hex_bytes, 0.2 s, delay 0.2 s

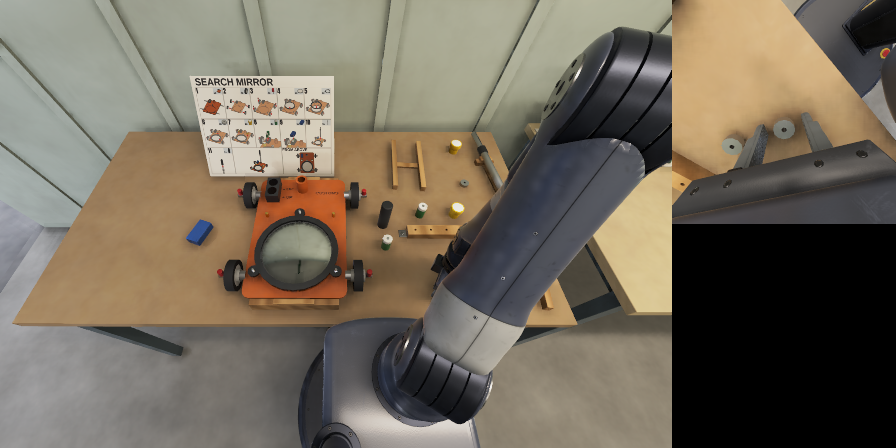R 271 702 264, 0 100 -1, -50 -1 -87, 50. Base. Head 0 57. Camera 716, 0 84 54, 100 0 0

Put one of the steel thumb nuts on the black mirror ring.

800800800800800800E85800800800800800
